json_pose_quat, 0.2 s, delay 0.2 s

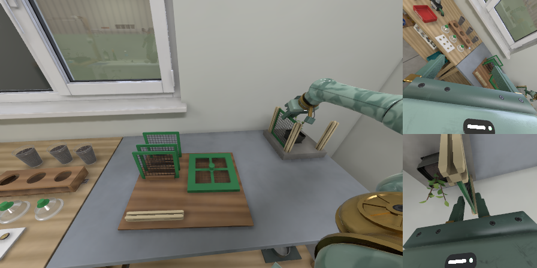R 450 -751 184, 50 -28 -82, 50 87 0, 26. L 302 364 424, 84 -22 -50, 1 -91 42, 110. Base. Head -35 35. Camera 176 -50 522, 67 -46 -58, -57 -82 0
{"right": {"position": [0.450, -0.751, 0.184], "rotation": [0.289, 0.247, 0.922, -0.075], "gripper": 0.026}, "left": {"position": [0.302, 0.364, 0.424], "rotation": [0.188, 0.858, 0.109, 0.464], "gripper": 0.110}, "base": [0.000, 0.000, 0.000], "head": [-0.603, 0.614]}

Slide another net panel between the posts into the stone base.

{"right": {"position": [0.451, -0.750, 0.191], "rotation": [0.289, 0.245, 0.922, -0.074]}, "left": {"position": [0.303, 0.364, 0.424]}}
